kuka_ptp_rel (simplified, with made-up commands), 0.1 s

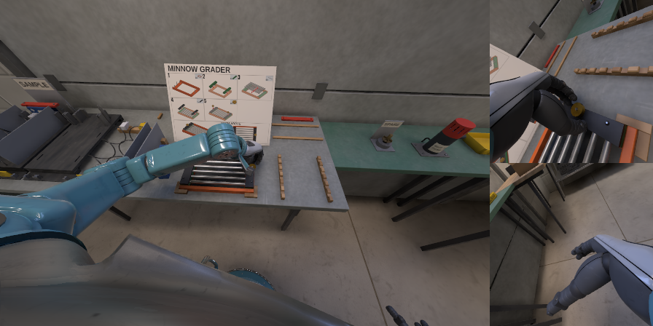R joints -29 74 -54 124 -49 -76 -132, 212 -399 783, 84 22 -49, 0 -91 -42, 96, tips 15 -12 123, 21 106 124, 4 106 125. L joints 46 35 -55 116 29 -78 42, 480 114 895, 0 0 -100, -94 34 -1, 43, tips 16 -17 125, 24 -75 126, 6 -76 126. Torso joints 320. Base. Head 18 52. Camera 135 24 1368, 58 19 -79, 32 -95 0

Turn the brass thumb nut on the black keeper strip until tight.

L: PTP_REL {A1 0.04, A2 -0.16, A3 -0.05, A4 -0.01, A5 -0.09, A6 -0.13, A7 0.07}
L: GRIP(33.9)
